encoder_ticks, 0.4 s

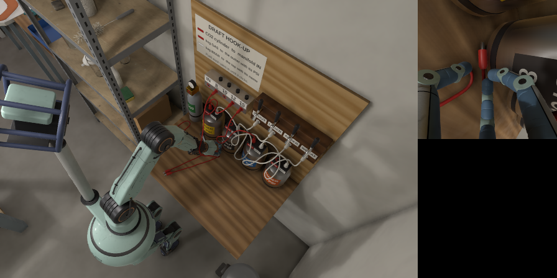R joints 2 33 114 30 -19 24, 574 -61 46, 62 -18 -76, 36 -80 49, 19, tips 0 -34 147, 8 5 147, -8 5 147. Torso joints 227. Base. Camera 4 -505 1444, 36 33 -87, 68 -74 0
2069,2422,3346,2391,1835,2325,19,0,-34,147,8,5,147,-8,5,147,227,0,0,2048

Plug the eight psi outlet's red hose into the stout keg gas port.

2124,2396,3414,2226,1809,2450,20,0,-34,147,8,5,146,-9,5,147,227,0,0,2048
